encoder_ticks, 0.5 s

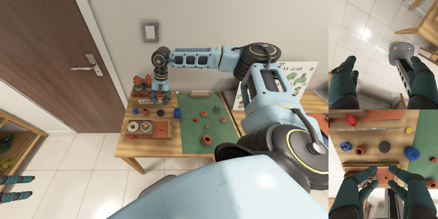R joints 98 50 -102 99 -78 82 -14, 471 -198 159, -9 11 -99, -49 -87 -5, 22, tips 19 -20 131, 19 19 131, -19 19 131, -19 -19 131. L joints 141 99 -117 139 -76 110 -45, 292 330 258, 0 0 -100, 0 -100 0, 112, tips 19 66 131, 19 -66 131, -19 -66 131, -19 66 131. Torso joints 703. Base. Head -28 53. Camera 119 -34 593, 53 -29 -80, -47 -88 0
3165,2620,885,3176,1165,2982,1889,22,19,-20,131,19,19,131,-19,19,131,-19,-19,131,3650,3170,716,3634,1181,3301,1537,112,19,66,131,19,-66,131,-19,-66,131,-19,66,131,703,0,0,2048,1728,2647

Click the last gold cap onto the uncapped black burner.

3119,2689,867,3076,1100,2999,1463,22,19,-20,131,19,19,131,-19,19,131,-19,-19,130,3650,3169,716,3634,1181,3301,1537,112,19,66,131,19,-66,131,-19,-66,131,-19,66,131,703,0,0,2048,1728,2647
